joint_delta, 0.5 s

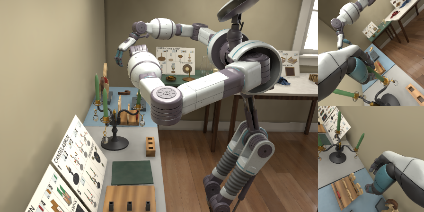R joints -38 95 60 105 103 -58 -14, 623 -490 1172, -1 1 -100, 85 53 0, 50, tips 21 23 153, 30 93 154, 6 93 155. L joints 94 34 -74 117 94 -56 -23, 527 -126 1150, 11 -20 -97, 19 97 -18, 11, tips 22 -42 153, 34 -74 154, 9 -74 154. Torso joints 524. Base. Camera 564 1438 1653, -8 -92 -37, -100 7 4

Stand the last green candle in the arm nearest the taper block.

R500500500500500500500501t500499500 L535442472442517433526489t501486496i498508497m500506498 B500500500
